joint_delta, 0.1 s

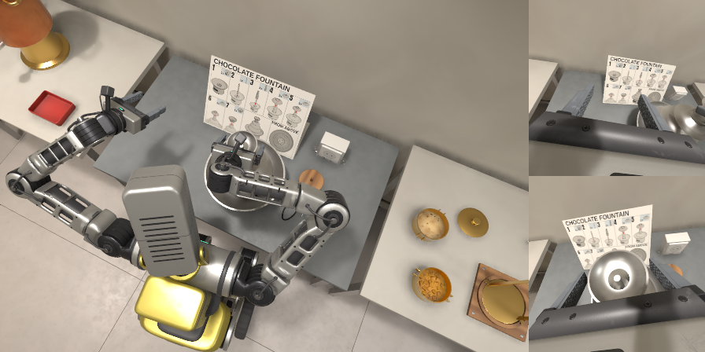R joints 129 26 -80 117 81 -97 -92, 412 -48 371, 79 2 -61, 2 -100 -1, 110. L joints 142 72 -94 120 91 -70 -141, 435 247 420, 85 -24 -47, -27 -96 0, 78. Torso joints 226. Base. Camera 4 -233 1263, 34 10 -93, 30 -95 1

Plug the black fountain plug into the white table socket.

R506500507496508496494500
